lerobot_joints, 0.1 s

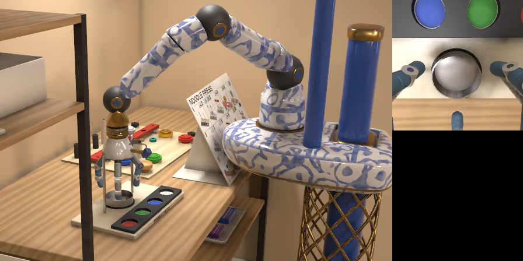R joints -61 55 -22 85 26 46 -28, 431 385 66, -1 0 -100, 55 83 0, 95, tips 0 -56 147, 48 28 147, -48 27 146. Torso joints 593. Base. Camera -262 1713 725, 32 -90 -31, -94 -34 3
{"j1.pos": -60.5, "j2.pos": 54.6, "j3.pos": -22.3, "j4.pos": 84.9, "j5.pos": 25.9, "j6.pos": 45.8, "j7.pos": -27.9, "grip.pos": 67, "thumb_x.pos": 0.0, "thumb_y.pos": -55.6, "thumb_z.pos": 146.7, "index_x.pos": 47.6, "index_y.pos": 27.8, "index_z.pos": 146.5, "middle_x.pos": -48.3, "middle_y.pos": 27.3, "middle_z.pos": 146.5, "t1.pos": 593.3, "forward.pos": 0.0, "left.pos": 0.0, "turn_left.pos": 0.0}

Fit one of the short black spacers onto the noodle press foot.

{"j1.pos": -61.6, "j2.pos": 50.0, "j3.pos": -24.2, "j4.pos": 84.9, "j5.pos": 24.3, "j6.pos": 50.7, "j7.pos": -26.9, "grip.pos": 67, "thumb_x.pos": 0.0, "thumb_y.pos": -56.0, "thumb_z.pos": 146.7, "index_x.pos": 47.6, "index_y.pos": 28.4, "index_z.pos": 146.4, "middle_x.pos": -48.5, "middle_y.pos": 27.6, "middle_z.pos": 146.4, "t1.pos": 593.2, "forward.pos": -0.1, "left.pos": 0.1, "turn_left.pos": 0.0}
